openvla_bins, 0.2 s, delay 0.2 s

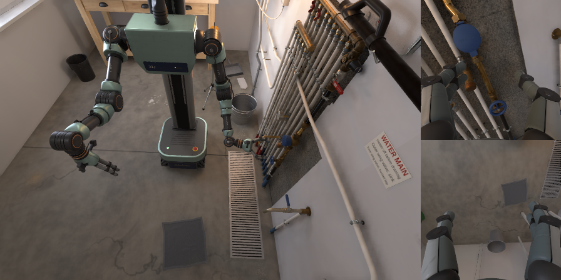R -494 137 832, -2 57 82, 100 4 0, 126, tips 0 -75 146, 12 74 147, -12 74 147. L 349 56 1172, 95 20 -23, -24 95 -19, 86, tips 0 52 146, 12 -51 147, -12 -51 147. Camera 1624, 2 -57 -82

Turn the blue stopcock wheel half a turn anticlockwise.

128 134 136 128 128 128 255 128 128 128 128 128 128 128 128 128 128 134 136 128 128 128 174 128 128 128 128 128 128 128 128 128
